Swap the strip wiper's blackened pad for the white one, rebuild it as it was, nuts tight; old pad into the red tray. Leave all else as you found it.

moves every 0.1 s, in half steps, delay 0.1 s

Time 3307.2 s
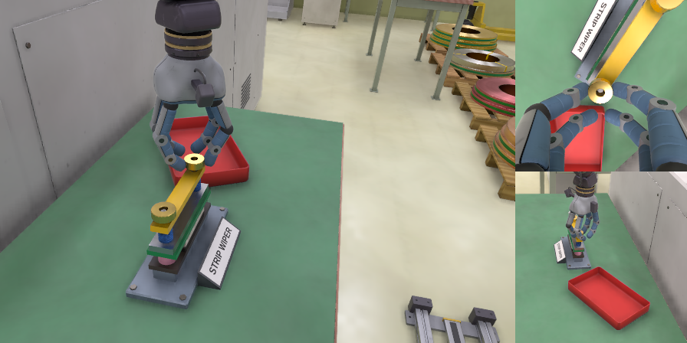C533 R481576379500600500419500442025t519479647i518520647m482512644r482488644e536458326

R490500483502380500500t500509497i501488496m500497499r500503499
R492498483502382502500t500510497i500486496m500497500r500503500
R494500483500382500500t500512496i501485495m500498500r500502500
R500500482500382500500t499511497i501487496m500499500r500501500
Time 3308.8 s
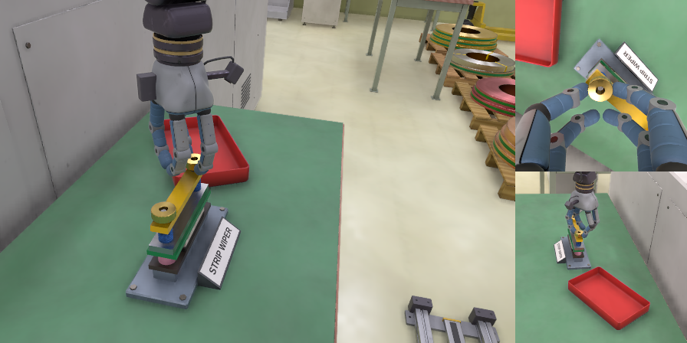C533 R479576373499600500555500416026t519478647i518521647m482511644r482489644e536457322

R497500508500560498500t500499500i500501500m500504501r500496501
R495500513500588500500t500499500i500502500
R498500516500608500500t500495500i500505500m500506501r500494501
R502500518498614500500t500493500i500506500m500510501r500490501
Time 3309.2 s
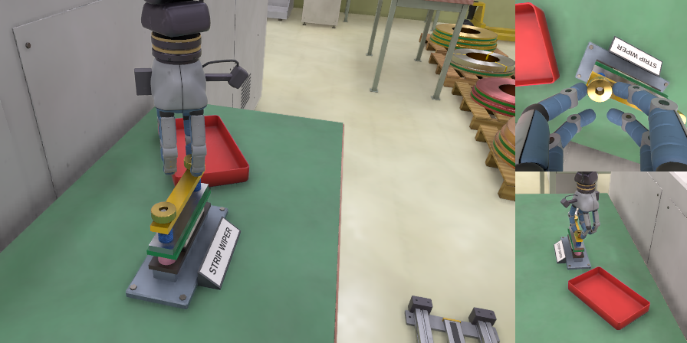C533 R479576375500600500509500400030t519476647i518522647m482516645r482484645e535458324

R504500518498616500500t500496500m500511502r500490502
R508500515498616500500m500508501r500492501
R512502513500616500500m500505501
R516500512500616500500
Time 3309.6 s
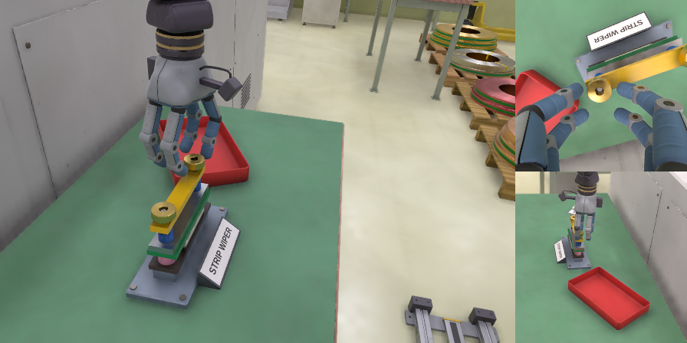C533 R480576378500600500442500418040t519471647i518527647m482525646r482475646e535458325

R515500508500616500500
R517500506498616500500
R516500502498616500500
R518500498498616500500
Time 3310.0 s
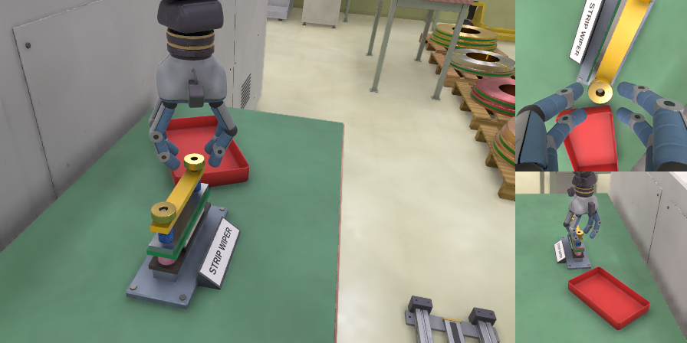C533 R483576380500600500400500496040t519471647i518528647m482527647r482473646e537458326

R515500494498616498500
R515500492498616498500
R513500488500616500500
R511500487500616500500
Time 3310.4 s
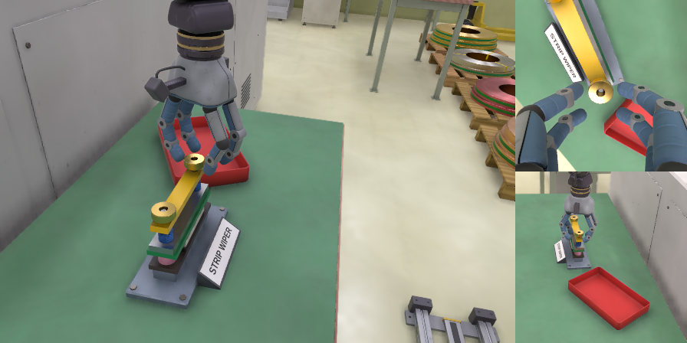C533 R486576379500600500428500570040t519471647i518528647m482528647r482473646e539456324

R506500483500616500500
R504502483498616500500
R502500482498616500500
R498500482498616500500
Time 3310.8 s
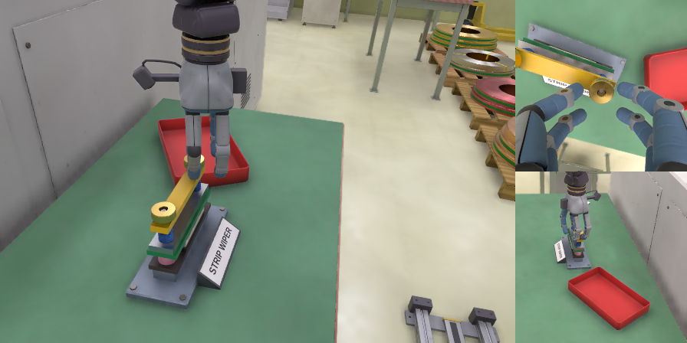C533 R488576376500600500501500600040t519471647i518528647m482528647r482473646e540455322

R494500483500616498500
R490500485500616498500
R486502487498616500500
R485500492498616500500
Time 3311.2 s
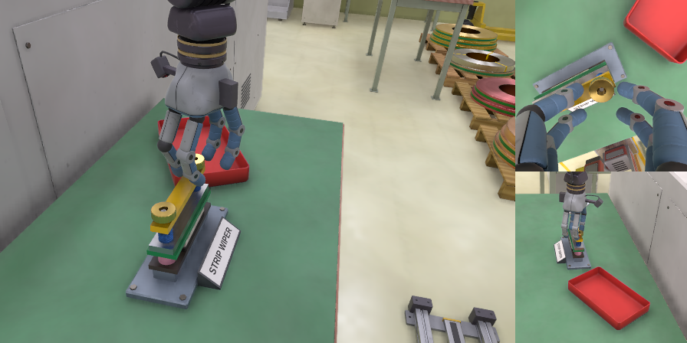C533 R486576372500600500574500568040t519471647i518528647m482528647r482473646e540455321

R483500494500616500500
R482500498500616500500
R482500500500616500500
R482500504498616500500
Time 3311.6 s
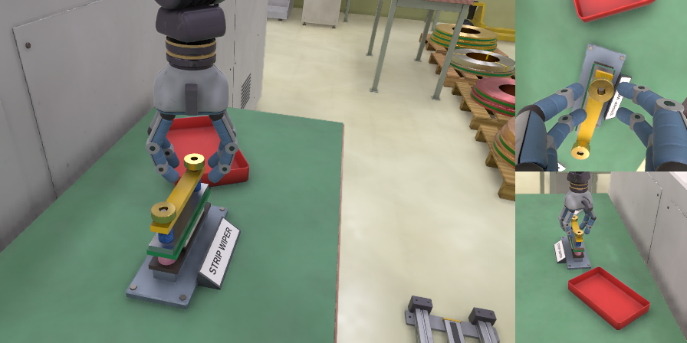C533 R483576371500600500600500503040t519471647i518528647m482528647r482473646e538455321

R488500503498592500500
R494500503500548500500
hold
hold
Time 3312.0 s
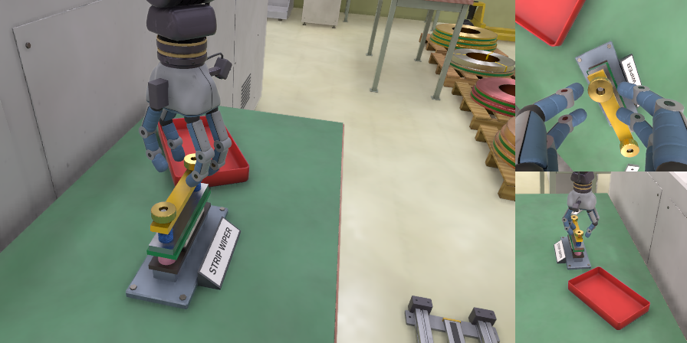C533 R481576372500600500583500445040t519471647i518528647m482528647r482473646e537456321

hold
Rt500505500i500496500m500496500r500503501
Rt500506500i500495500m500495500r500506501
Rt500506500i500495500m500495500r500504501
Rt500506500i500495500m500495500r500506500
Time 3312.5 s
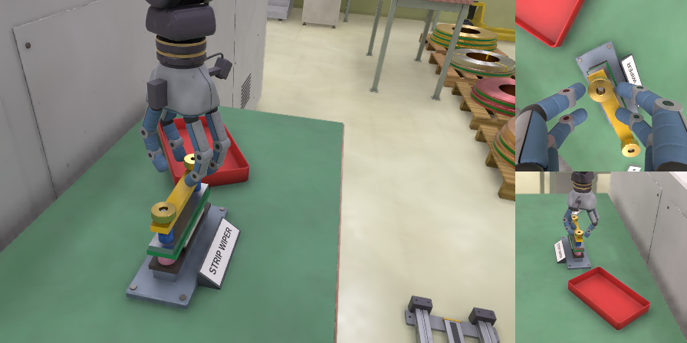C533 R481576372500600500583500445032t519476647i518524647m482524647r482476647e537456321

Rt500505500i500495500m500495500r500505500
Rt500503499i500496499m500497499r500505499
Rt500507497i500491497m500492497r500509497
Rt500511495i500485494m500487495r500514494
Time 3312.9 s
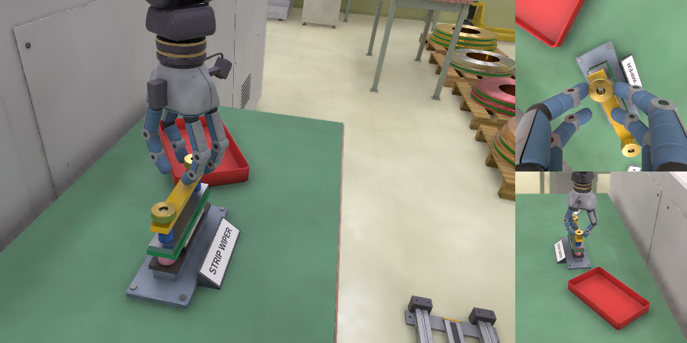C533 R481576372500600500584500445027t519479647i518522647m482519646r482481647e537456321

R500500500500496500500t500512495i500484494m500487495r500513494
R502500498500486500500t500513496i500483494m500489497r500511496
R506500497500470500500m500495498r500505498
R508498497500450500500m500497499r500503500
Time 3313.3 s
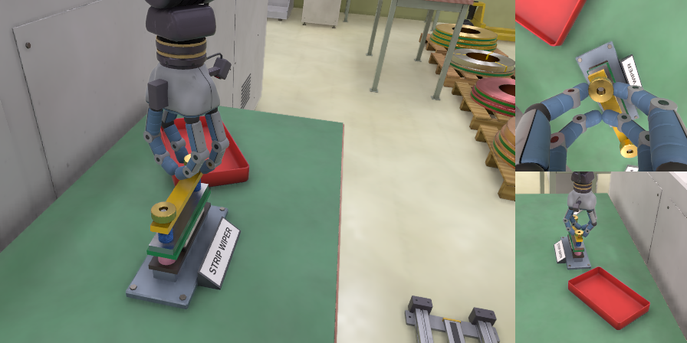C533 R481576372500600500587500451024t519480646i518520646m482507642r482494641e537456321

R512500497500426500500i500484495m500498499r500502500
R514500498500402500500t499510496i500487495m500500501r500500501
R516500500502388500500t499509497i500489497m500502501r500498501
R518500502502382500500t499507497i500490497m500504501r500496501
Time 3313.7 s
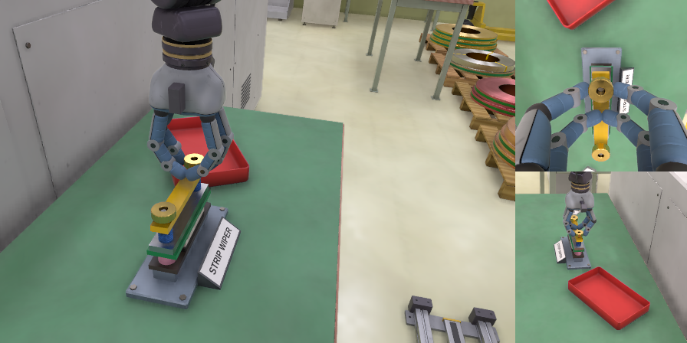C533 R483576372500600500600500494024t520480647i518521646m482507642r482494642e538455321

R517498506500380500500t499505499i500493498m500506502r500494502
R514500513500380500500
R510500515500382502500t500507498i500489497m500501500r500499500
R510500515502382502500t500508497i500488496m500497499r500503499
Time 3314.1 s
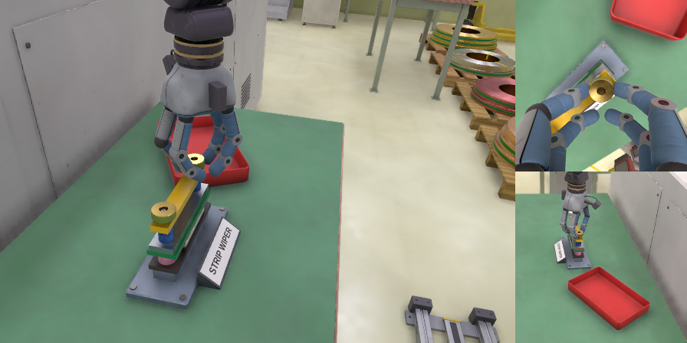C533 R487576373500600500565500576025t519480647i518522647m482513645r482488644e540455322

R508500515502382500500m500497499r500503499
R502500518502380500500t499505499i500492498m500501501r500499501
R498500518500380500500m500502501r500498501
R498498518500382500500t499506498i501490497m500501500r500499500
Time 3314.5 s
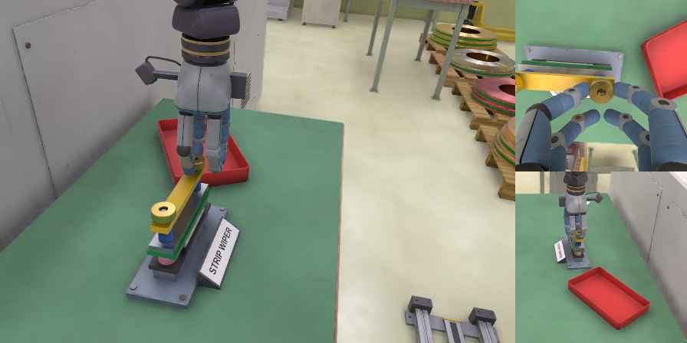C533 R487576376500600500487500599025t519480647i518521647m482511644r482490644e540455323

R492500515502382500500t500504499i501494499m500504501r500496501
R487500514502380500500
R485500510502380500500i501494498
R485500508500382500500
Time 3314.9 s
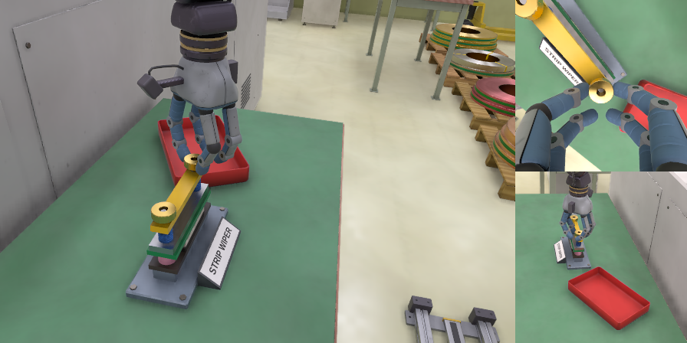C533 R486576379500600500418500558025t519480647i518521647m482515645r482486645e538457325

R483498506500382500500
R482500502500382500500
R482500498502382502500
R483500496502382502500t499506498i501495499m500499500r500501500
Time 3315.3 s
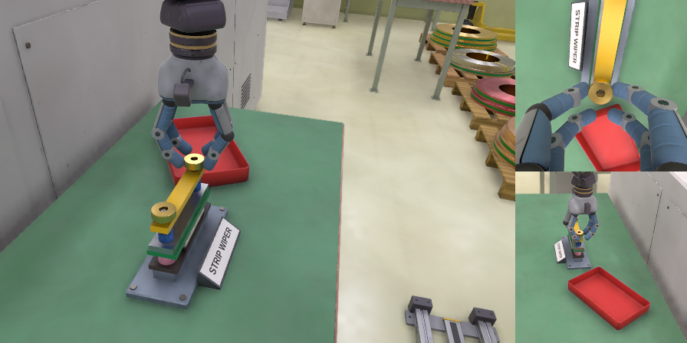C533 R482576380500600500402500480025t519479647i518521646m482516645r482486645e536458326

R485500490502380500500t499505498i501495499m500500499r500500499
R484500488502380500500i501495499m500499500
R488500483500382500500i501495498m500501500r500499500
R492498485500382502500t500507498i501493498m500499500r500501500
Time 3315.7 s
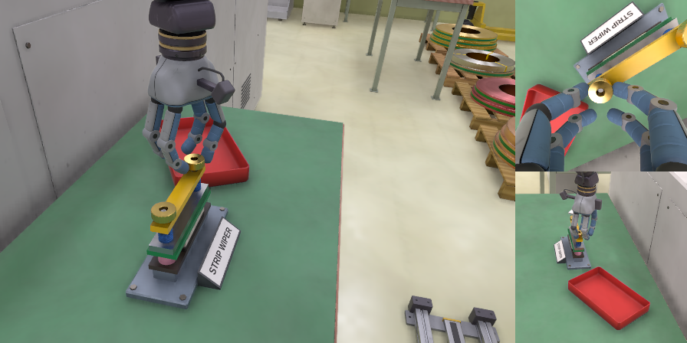C533 R480576378500600500449501414026t519479647i518520647m482515645r482486644e535458325

R496500482500382500500t500509497i501491497m500496498r500504499
R500500480502382500500t500508497i501492498m500497499r500503499
R502500482500394500500t499509497i501490497m500496499r500504499
R505498487500416500500t499510497i501489497m500496499r500504499
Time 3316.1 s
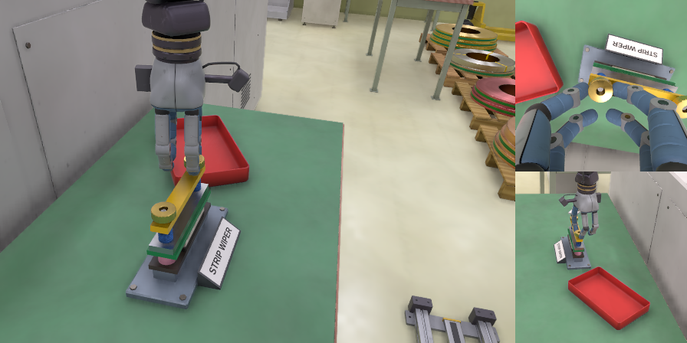C533 R479576375500600501528500404025t519479647i518520646m482513644r482488644e536457323

R503500492500446500500t499512496i501487496m500495498r500505498
R502500496500474500500t500510496i501489496m500498499r500502499
Rt500508497i501490497m500501500r500499500
Ri501491497m500502501r500498501
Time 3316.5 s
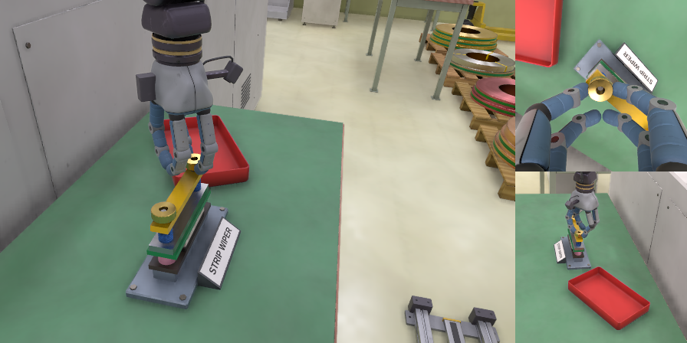C533 R479576373500600500558500418024t519480647i518520646m482509643r482492642e536457322

Ri501490497m500501501r500499501
R500500500500502500500t500504499i501495499
R500500500500508500500t500501500i500499500m500499499r500501499
R500500502500520500500t500499500i500501500
R498500504500536500500m500500499r500500499
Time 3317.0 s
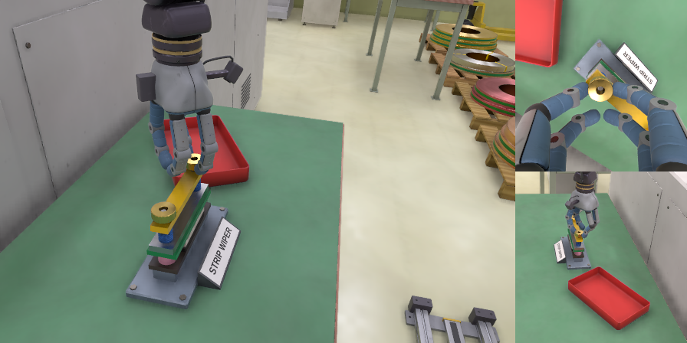C533 R479576373500600500555500416026t519479647i518521647m482510643r482491643e536457322

R497500508500560500500t500500499i500501499m500502500r500498500
R496500515500588500500t500500499i500502500
R498500516498608500500t500496499i500505500m500506501r500494501
R502500518498618500500t500492500i500507501m500513503r500486503
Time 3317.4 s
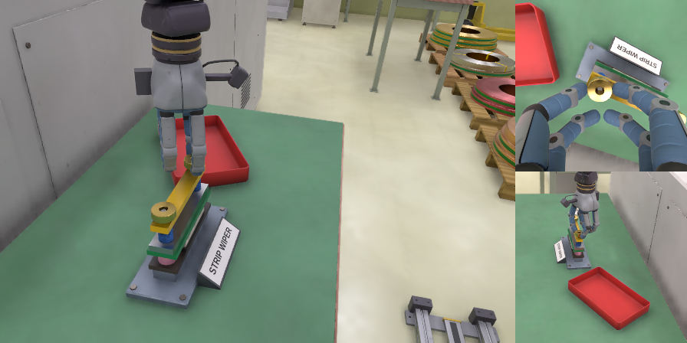C533 R479576375500600500509500400029t519477646i518522646m482511643r482490643e535458324

R506500517500620500500t499494500i500505500m500514503r500485503
R508502517500618500500t499498500m500512503r500487503
R512502513500618500500
R513500511498618500500m500504501r500496501
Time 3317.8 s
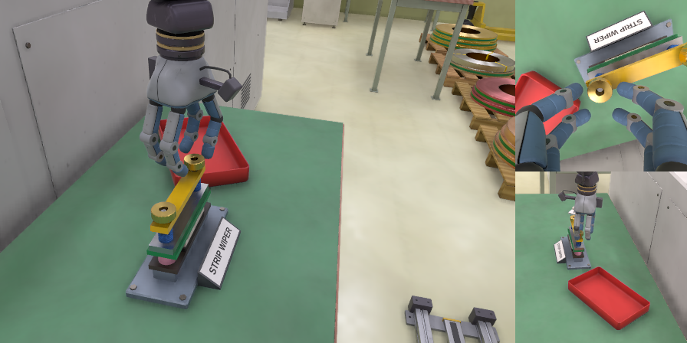C533 R480576378500600500441500419041t518471646i518528647m482524646r482476646e535458325

R515498508498618500500
R517500506498618500500
R518502500500618498500m500501500r500499500
R518500498500618498500
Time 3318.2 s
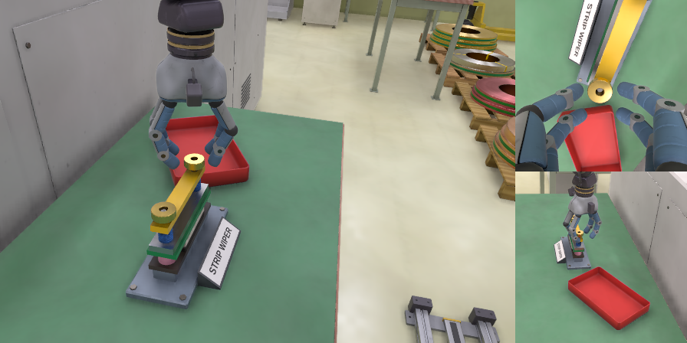C533 R483576380500600500400500500040t518471646i518528646m482527647r482473646e537458326

R517500494498618500500
R515500490498618500500
R513500486500618500500
R508500485500618500500
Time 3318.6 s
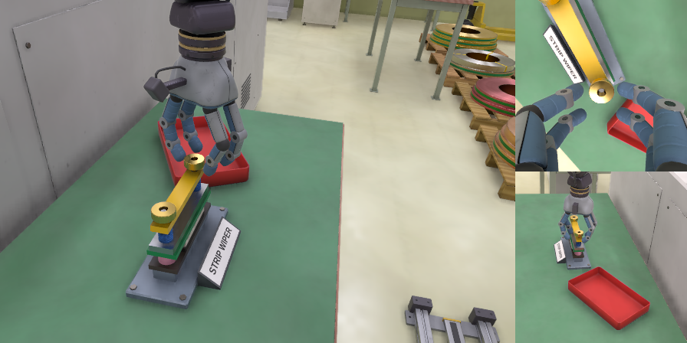C533 R487576379500600500432500573040t518471646i518528646m482528647r482472646e539456324

R507500487500594500500
R503502494498550500500
hold
R500500500500502500500
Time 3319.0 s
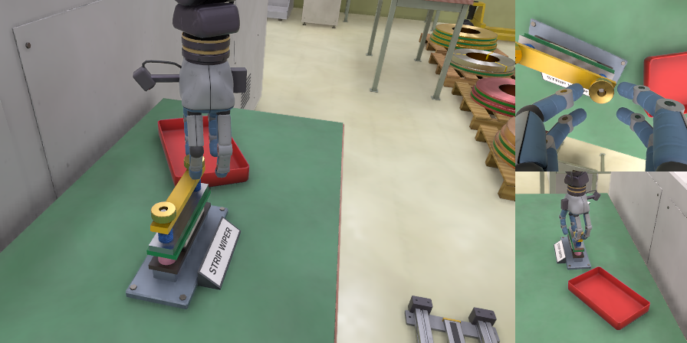C533 R488576377500600500479500598040t518471646i518528646m482528647r482472646e540455323

hold
hold
hold
Rt500503500i500497500m500497500r500503500
Rt500506500i500493500m500495500r500505500
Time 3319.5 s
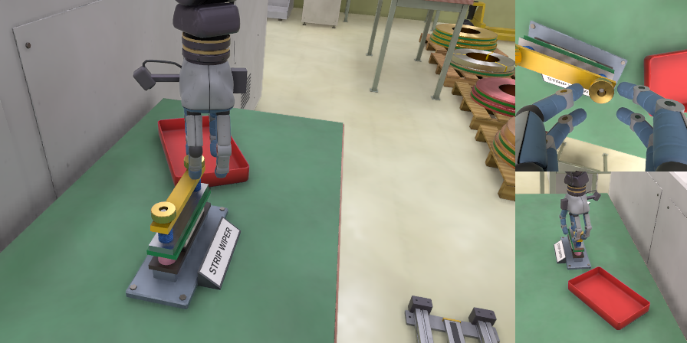C533 R488576377500600500479500598039t518472646i518528646m482528647r482472646e540455323

Rt500509500i500495500
Rt500504500i500495500m500495500r500505500
Rt500504500i500495500m500495500r500505500
Rt500499500i500500501m500495500r500505500
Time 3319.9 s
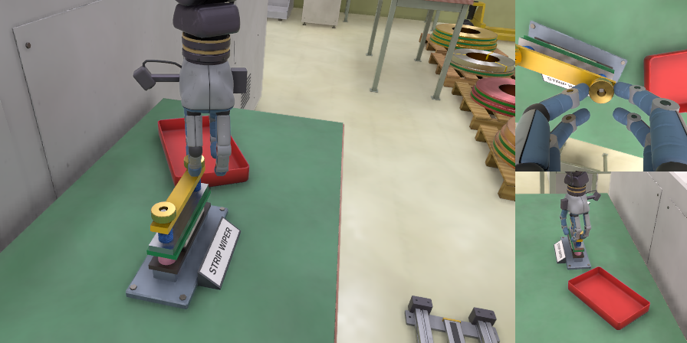C533 R488576377500600500479500598028t518479646i518522647m482522647r482478646e540455323

Rt500502499i500496499m500497499r500503499
Rt500507498i500490496m500492497r500508497
Rt500511497i500483494m500487495r500513495
Rt500511496m500488495r500512495
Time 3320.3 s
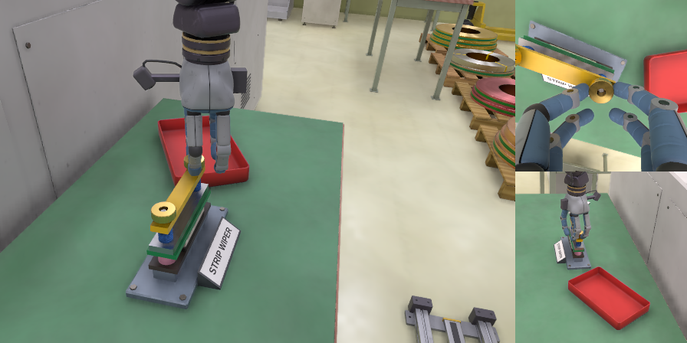C533 R488576377500600500479500598025t518480646i518521646m482514644r482486644e540455323

R500500500500494500500t500512496i500482494m500490497r500509497
R500500502500484500500
R498500504500468500500
R497498508500450500500
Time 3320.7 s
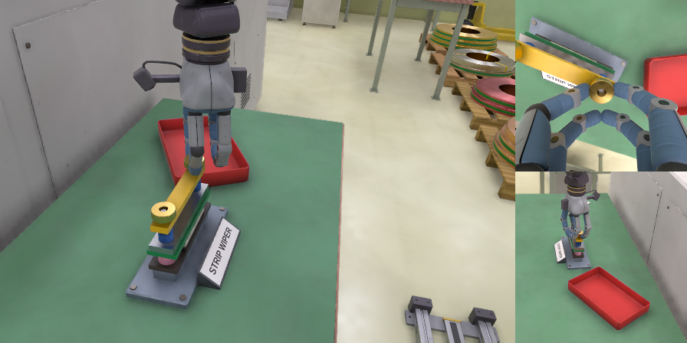C533 R487576377500600500468500595024t519481646i518521646m482506642r482493642e540456323

R495498511500428500500
R493500513502408500500t500511497i500484495m500499500r500501500
R491500511502396500500t499510497i500486495m500501500
R487500510500392500500i500487496r500499500
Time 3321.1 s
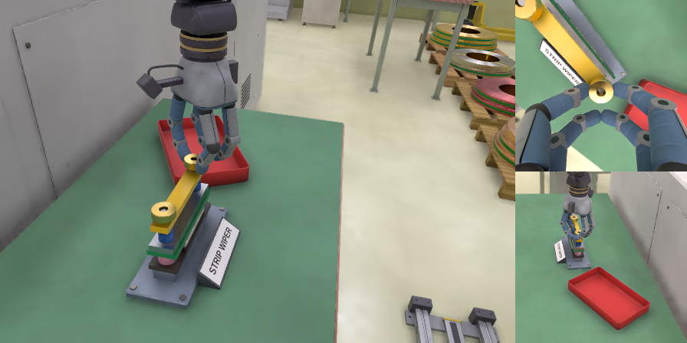C533 R486576379500600500421500561024t519481646i518521646m482507642r482492642e539457325

R485500508500392500500t499508498i500488497m500503501r500498501
R485500508502392502500t499507498i501491498m500504502r500496502
R482500500502392502500t499506498m500505502r500496502
R484500500502392500500i501493498m500505502r500495502
